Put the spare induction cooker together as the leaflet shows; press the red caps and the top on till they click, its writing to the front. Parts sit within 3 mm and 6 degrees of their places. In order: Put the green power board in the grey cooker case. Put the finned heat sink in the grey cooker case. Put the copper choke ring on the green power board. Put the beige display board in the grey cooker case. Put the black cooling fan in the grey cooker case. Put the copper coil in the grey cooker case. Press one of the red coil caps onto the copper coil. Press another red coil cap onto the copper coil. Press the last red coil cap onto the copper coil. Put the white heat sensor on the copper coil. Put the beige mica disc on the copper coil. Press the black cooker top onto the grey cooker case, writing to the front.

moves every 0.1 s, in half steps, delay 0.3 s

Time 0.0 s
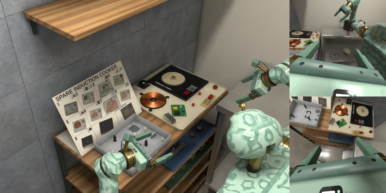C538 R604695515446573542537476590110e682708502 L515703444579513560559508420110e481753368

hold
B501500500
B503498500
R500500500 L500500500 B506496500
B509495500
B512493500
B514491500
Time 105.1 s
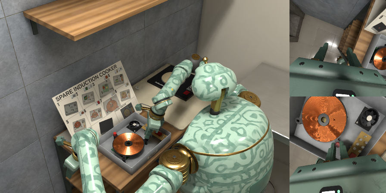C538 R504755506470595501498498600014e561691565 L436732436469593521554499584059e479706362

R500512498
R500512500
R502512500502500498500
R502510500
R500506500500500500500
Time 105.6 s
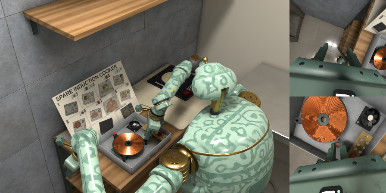C538 R504756506470595501498498600014e560692565 L436732436469593521554499584059e479706362

hold
hold
hold
R502512500
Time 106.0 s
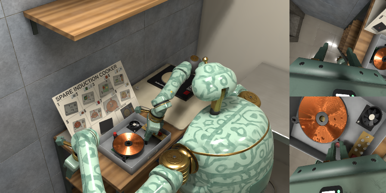C538 R504758506471596502498498600014e560693565 L436732436469593521554499584059e479706362

R502518500
R502526500
R502532500
hold
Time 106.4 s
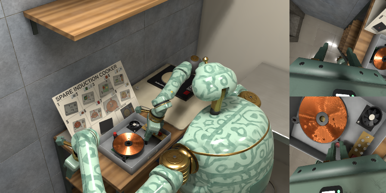C538 R504758506470595501498498600014e560693565 L436731436469593521554499584059e479706362

hold
R502516500
R502506500
R502498500
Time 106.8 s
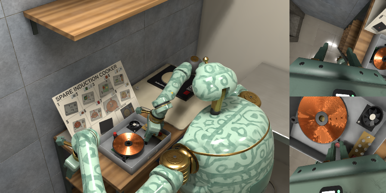C538 R504759506469595501498498600014e560694565 L436732436469593521554500584059e479706362

R502490500
hold
R502490498
hold
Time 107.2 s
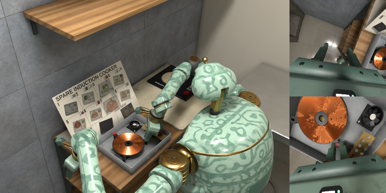C538 R504759506471596501498498600014e560694565 L436732436469593521554499584059e479706362

R502492500
R502492500500498500511
hold
hold
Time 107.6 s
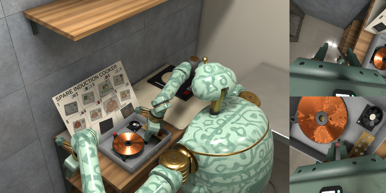C538 R504759506471596501498498600014e559694565 L436732436469593521554499584059e479706362

hold
hold
hold
hold
R502480500
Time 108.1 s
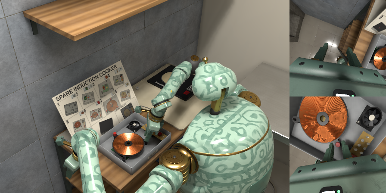C538 R504758506471596501497498600025e560693565 L436732436469593521554499584059e479706362

R500460504
R502450526500504502500
R504450554500506504503
R505468584500508506500
R504488604500508506500
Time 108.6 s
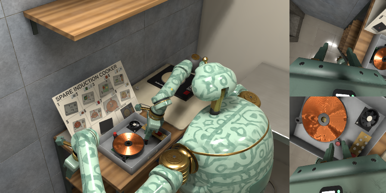C538 R504754507471596501497498600025e561691565 L436732436469593521554499584059e479706362

R507500612502510506500
R507502612502510506500
R507500610502510506500
R507500612500510506503e569506529
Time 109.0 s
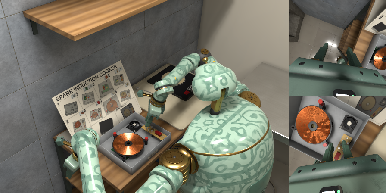C538 R505746523467595503503498600028e573688574 L436732436469593521554499584059e479706362

R507500612501510508500e564508523
R505498612503510508500
R507500612502510506500
R503500610500510506500
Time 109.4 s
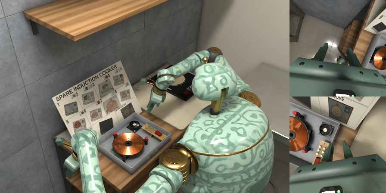C538 R506747548464593506510498599031e588691581 L436732436469593521554499584059e479706362

R482500604501510508500
R460502600501510508503
R439506589501510508500
R426514578501508508500
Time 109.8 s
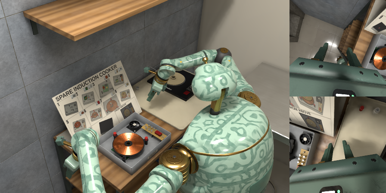C538 R508747572460591509517498598031e600694585 L436732436469593521554499584059e479706362

R420522573502508506500
R425530568502508506500
R440526553500506506500
R459518537500504506500
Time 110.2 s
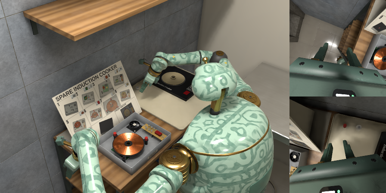C538 R496748592456589511524500597034e593699584 L436732436469593521554500584059e479706362

R477508516
hold
R498498498
hold
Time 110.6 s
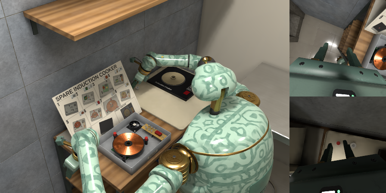C538 R484754605454588513528501596034e580704580 L436732436469593521554500584059e479706362

R500502498
R500516494
R501530492
R502536494
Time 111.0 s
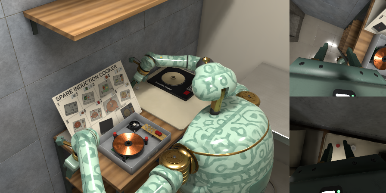C538 R482754605453587514528500596034e579705580 L436732436469593521554499584059e479706362

R502534496
R502530496
R500524498
R500516500
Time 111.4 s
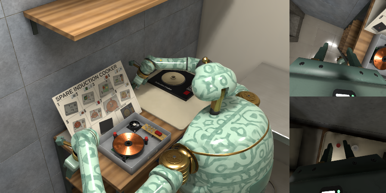C538 R482760604453587514528500596034e579708580 L436732436469593521554499584059e479706362

hold
hold
hold
R502498500500500500467
